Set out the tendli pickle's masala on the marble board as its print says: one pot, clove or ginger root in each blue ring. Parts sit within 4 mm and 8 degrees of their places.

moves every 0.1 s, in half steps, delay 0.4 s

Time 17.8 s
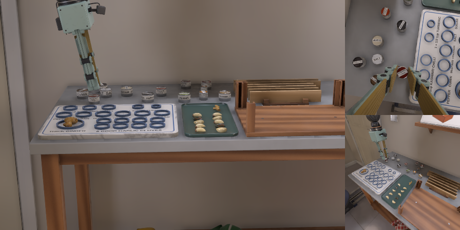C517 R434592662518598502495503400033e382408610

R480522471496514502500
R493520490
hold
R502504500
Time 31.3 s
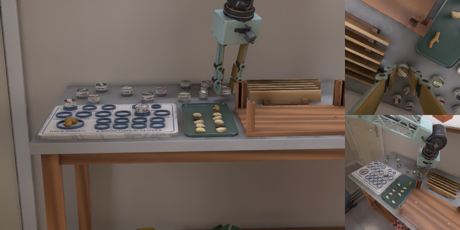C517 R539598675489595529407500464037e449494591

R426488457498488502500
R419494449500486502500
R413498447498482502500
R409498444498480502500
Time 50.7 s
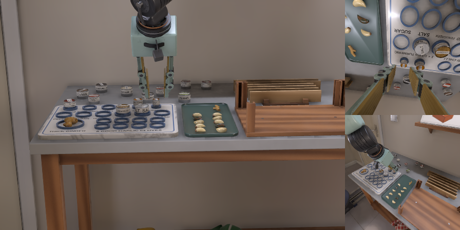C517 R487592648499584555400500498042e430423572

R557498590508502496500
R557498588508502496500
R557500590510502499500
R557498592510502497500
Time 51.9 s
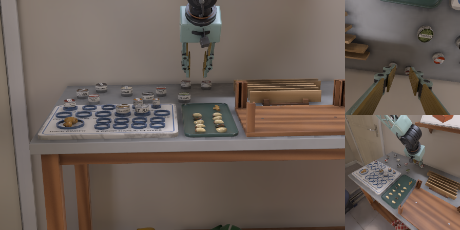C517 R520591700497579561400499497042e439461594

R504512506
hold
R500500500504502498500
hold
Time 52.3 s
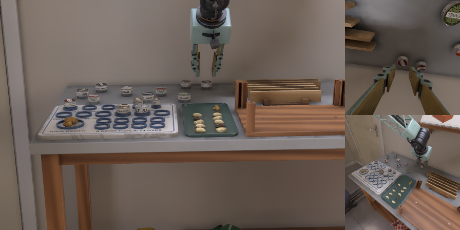C517 R525594710497578562400499497042e440473598

hold
hold
R500520500
R502536500
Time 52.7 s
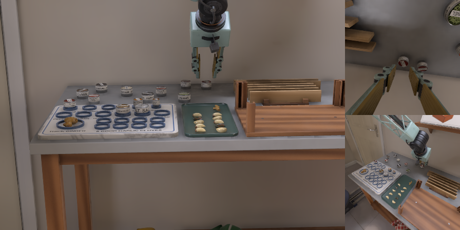C517 R525595710499577564400500498042e441473597

R502542500
R500528500
R500514500
hold
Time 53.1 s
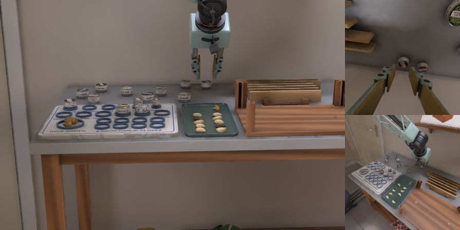C517 R525598710499577564400500498042e441476598

hold
hold
R500500500500500500489
hold
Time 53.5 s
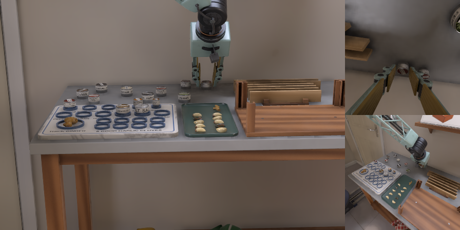C517 R526602710499577564400500498042e442479598

hold
hold
hold
hold
R500496500
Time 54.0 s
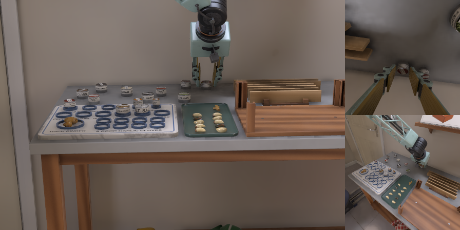C517 R526602710499577564400500498034e442479598

R500482500
R500464500
R500450500
R496448496
R479456483498496500500
R456466463498494500500
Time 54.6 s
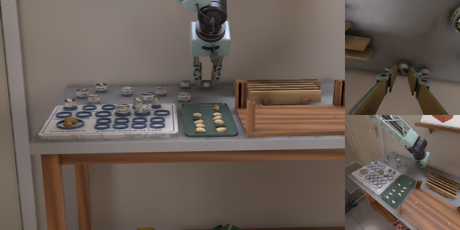C517 R526600710499576565400500498033e441476598

R433482444500492502500
R418492429500490502500
R411498422498488502500
R409498422498486504500
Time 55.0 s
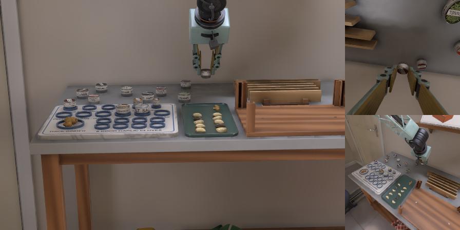C517 R523590707499577564400501497033e439464595

R409500422496484504500
R409502422496482504500
R406500424496480504500
R408500424496480506500
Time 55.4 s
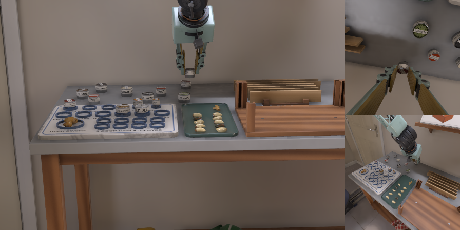C517 R507588693496576565400502492033e434445589

R409500422498482506500
R409502422498482506500
R411502422498482504500
R408502424496484504500
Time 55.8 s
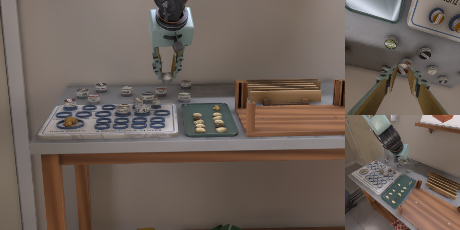C517 R488588677490576564402503482033e431433582

R408502424496484504500
R410506424498486506500
R428514437498488506500
R445522453498490504500
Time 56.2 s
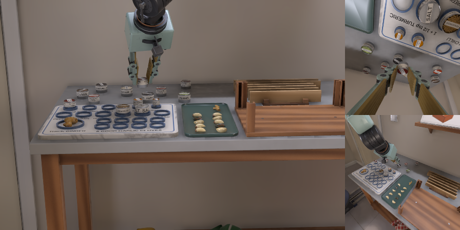C517 R470588661484576563404503472033e428423576

R469534476
R487540491
R498528500498496504500
R500512502
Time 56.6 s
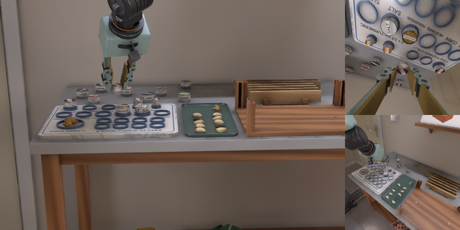C517 R454590646480576561406502466033e427419571

hold
R500500500
hold
R500502498
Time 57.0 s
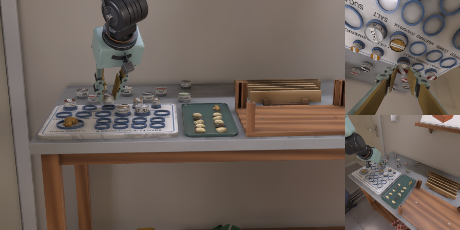C517 R451596644477576560407501463033e430423572

R500508498
R500514498
R500516498
R500512500
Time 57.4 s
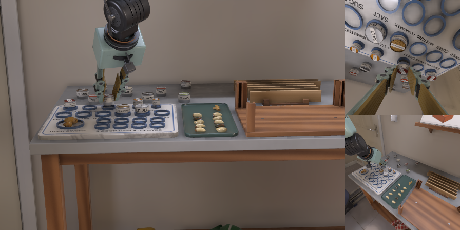C517 R451596644476577560407500463033e430423572

hold
hold
hold
R500500500500500500509
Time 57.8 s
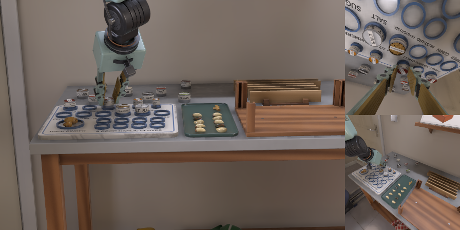C517 R451599644476577560407500463033e431425572

hold
hold
hold
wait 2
R500488500
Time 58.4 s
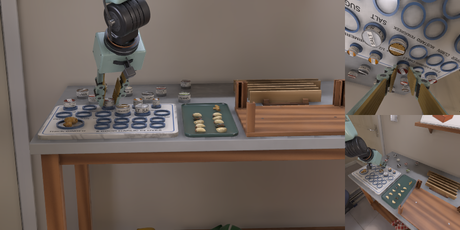C517 R451599644476577560407500463035e431425573

R500468500
R509458509
R524464528
R543478551502500502500
R558488568
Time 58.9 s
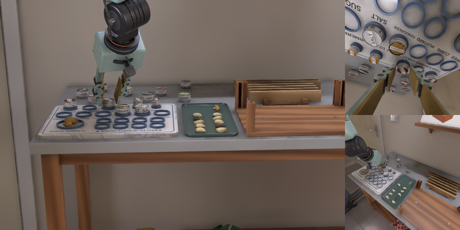C517 R451596644476576560407500463042e430423572

R567496578504500500500
R569498582506502500500
R571500582508502500500
R571500582
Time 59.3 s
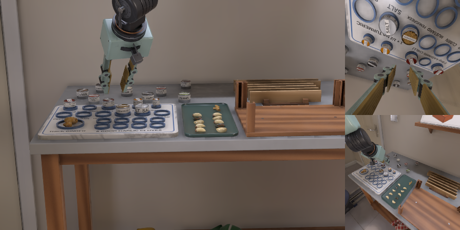C517 R457591651476576560407499463042e428422573

R571500582508502498500
R569500582508504498500
R571500582510504499500
R571500582510504499500
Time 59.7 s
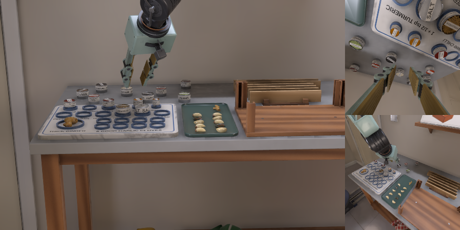C517 R473590670473575561408498462042e433434581

R571502582510504499500
R571500582510504499500
R571502584510504499500
R571504584
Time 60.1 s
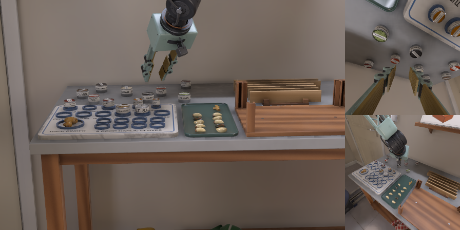C517 R488590687473573563408498462042e437449588

R564510576510504499500
R550518561
R534522540
R517518521
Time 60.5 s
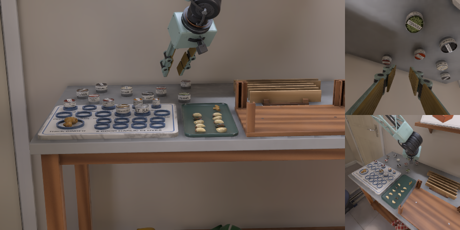C517 R502591703472571564408498462042e441469594

R506510506
R502504500
hold
R500500500502502500500
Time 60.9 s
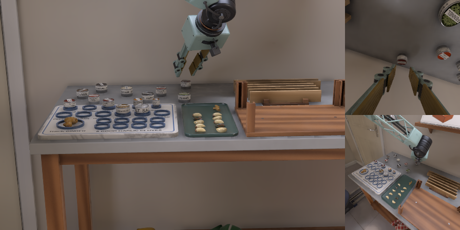C517 R509594712472570566408498462042e443484597

R500500500
hold
R500510500
R500526500
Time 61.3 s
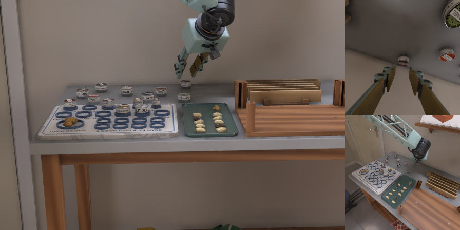C517 R509595712473568568407500463042e444484597

R500538500
R500536500
R500522500
R502508500
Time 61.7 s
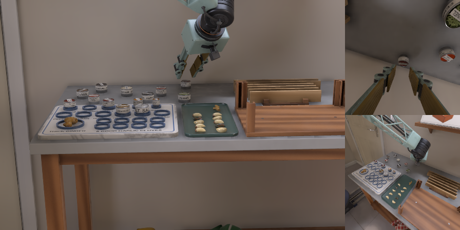C517 R509596712473568568407500463042e444484597

hold
hold
hold
R500500500500500500489
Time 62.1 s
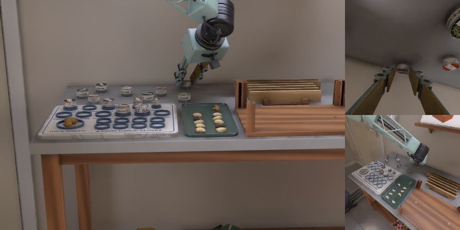C517 R509602712473568568407500463042e445490597

hold
hold
hold
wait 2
R500490500500500500497
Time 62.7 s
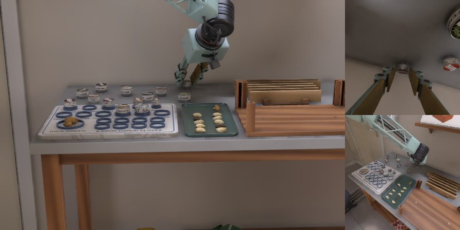C517 R509602712473568568407500463037e445490597

R500474500
R500456500
R500444500
R489448491498496500500
R470460474498490500500
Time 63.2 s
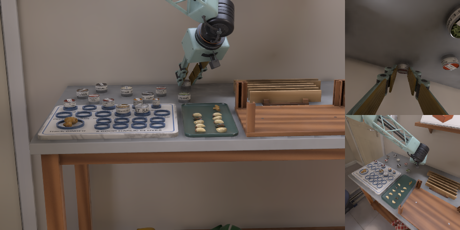C517 R509600712473568568407500464033e444488597

R449476453500482500500
R430488434500474500500
R419496423498468502500
R415498419498462504500
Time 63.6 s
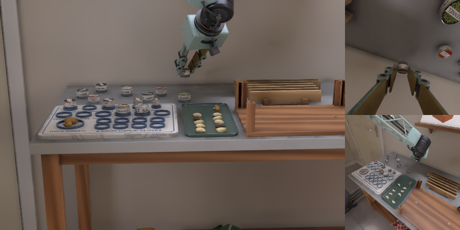C517 R507590710472569567408500461033e443477596

R415500419498458504500
R413500421498454504500
R413498421496454504500
R415502421496452504500
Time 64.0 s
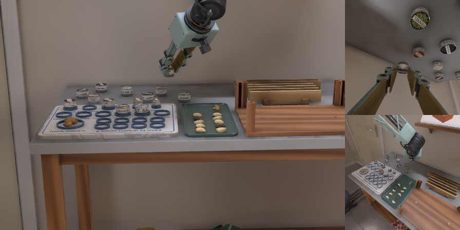C517 R491588695461568562417502445033e442465591

R415502419496452504500
R415500421496452504500
R413500421496454504500
R413500421496456504500
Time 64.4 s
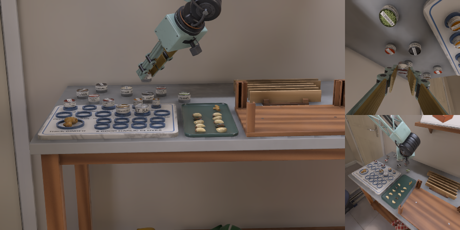C517 R476588681447568550433502426033e441460590

R415502421496458502500
R415502419496460502500
R424510427496466502500
R441516442496474504500
